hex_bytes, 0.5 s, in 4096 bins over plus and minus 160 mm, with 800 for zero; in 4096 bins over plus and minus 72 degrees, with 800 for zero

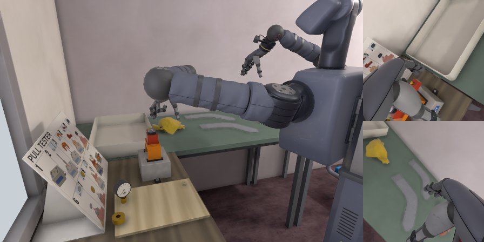R 365 139 1172, 0 100 0, -54 0 84, 96, tips 15 -12 123, 21 106 124, 4 106 125, -13 107 122, -28 104 102. L -75 300 957, 0 100 0, 98 0 -21, 95, tips 15 9 124, 24 -101 125, 6 -100 125, -10 -40 66, -22 -39 59. Base. Camera 505, 0 32 95, 100 1 0

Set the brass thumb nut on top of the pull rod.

8008008008008008000008008008008008008008008008008008008008008008003527B86DE8017FC93651A80876780180383D7FF7FF843801800800800800800800800800800
